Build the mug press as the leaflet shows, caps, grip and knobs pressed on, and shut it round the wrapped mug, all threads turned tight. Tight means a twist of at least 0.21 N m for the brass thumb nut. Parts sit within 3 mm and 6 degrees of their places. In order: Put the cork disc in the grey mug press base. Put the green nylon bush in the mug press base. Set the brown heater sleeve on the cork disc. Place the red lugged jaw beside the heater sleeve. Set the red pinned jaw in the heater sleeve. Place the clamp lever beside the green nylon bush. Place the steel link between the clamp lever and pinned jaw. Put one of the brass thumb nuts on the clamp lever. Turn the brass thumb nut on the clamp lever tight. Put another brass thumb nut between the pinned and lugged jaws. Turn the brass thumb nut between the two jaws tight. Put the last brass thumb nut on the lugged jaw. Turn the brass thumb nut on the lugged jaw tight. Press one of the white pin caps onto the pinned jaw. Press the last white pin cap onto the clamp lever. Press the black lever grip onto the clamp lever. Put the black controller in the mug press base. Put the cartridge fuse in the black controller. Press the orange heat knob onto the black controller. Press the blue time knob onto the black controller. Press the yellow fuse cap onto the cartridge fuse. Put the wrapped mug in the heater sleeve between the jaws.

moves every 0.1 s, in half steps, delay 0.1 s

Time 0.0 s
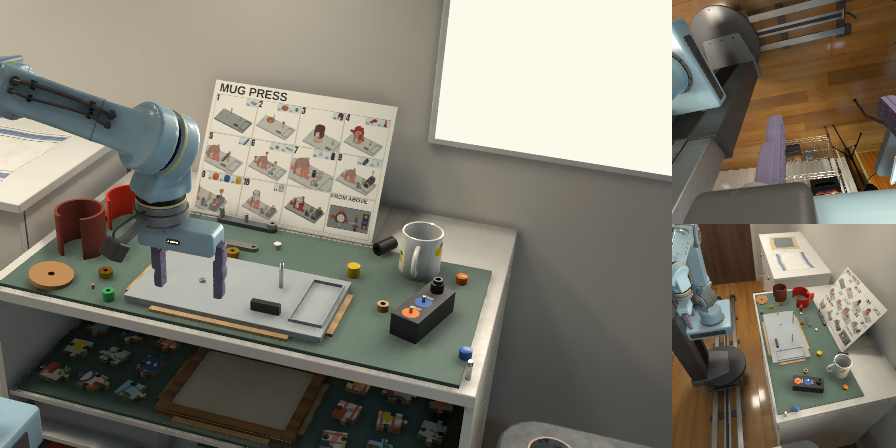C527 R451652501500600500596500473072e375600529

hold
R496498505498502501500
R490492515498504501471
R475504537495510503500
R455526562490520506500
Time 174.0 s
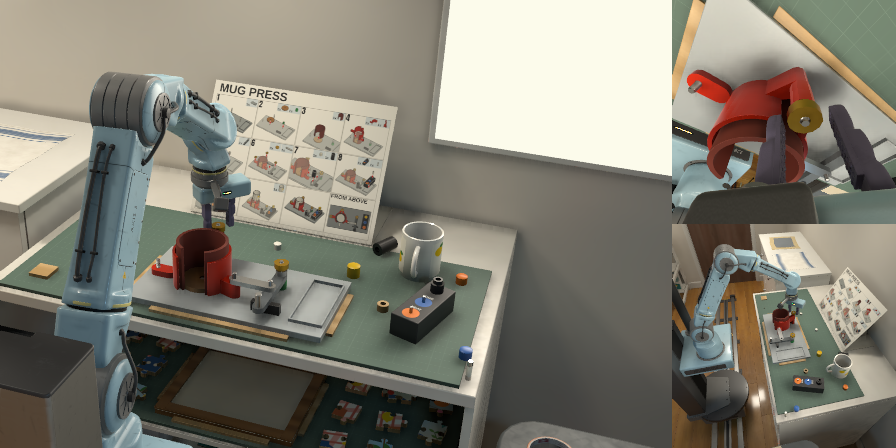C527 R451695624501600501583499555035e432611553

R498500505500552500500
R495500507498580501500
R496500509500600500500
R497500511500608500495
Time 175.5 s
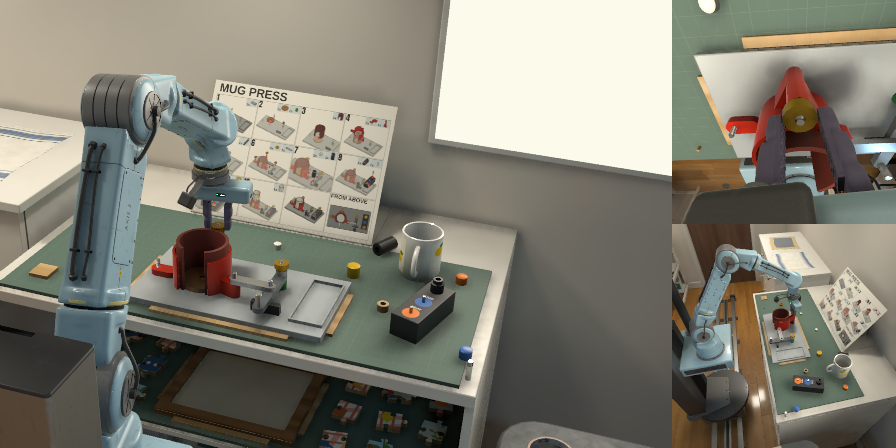C527 R451695626501600501599499487027e428612555

R503500505500512500500
R503500505502506499500
hold
hold
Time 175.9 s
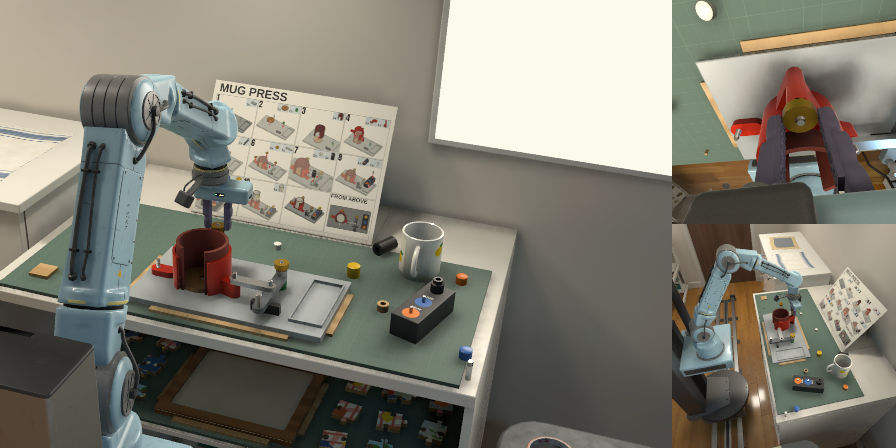C527 R451695626501600501598499481027e428613556

R502500503502508499500
R503500505502514499500
R502500503500512500500
hold
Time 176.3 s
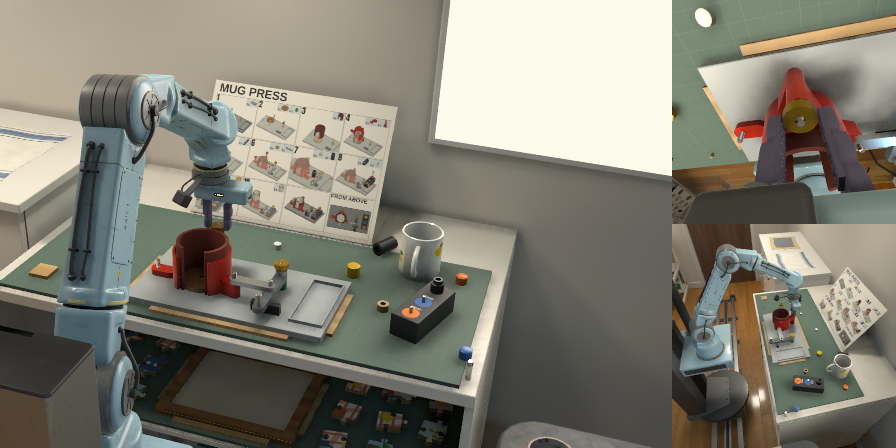C527 R451695627501600501597499475027e428613556

hold
R504500503500508500500
R504500503500516500500
hold
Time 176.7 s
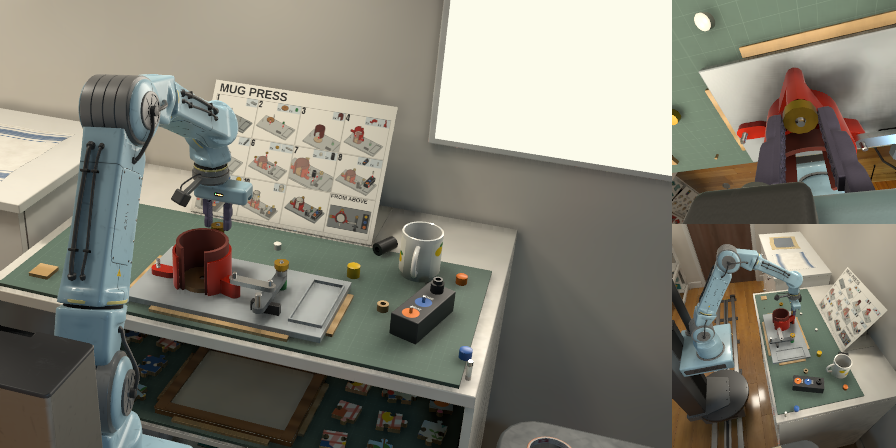C527 R451695627501600500596499471027e428613557

R503500501
R503500501502502499500
hold
hold
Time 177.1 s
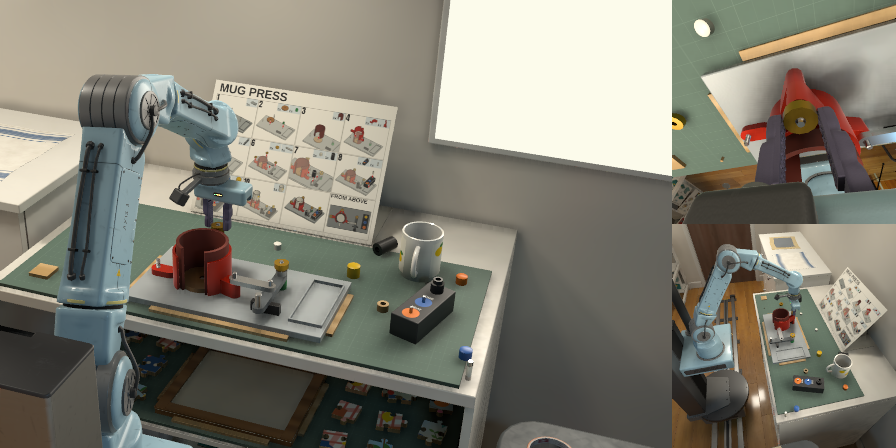C527 R451695627501600501595499468027e427613557

R498500497500474500510
R494500494500444500508
R497500490500418500500
R499500487500402500500
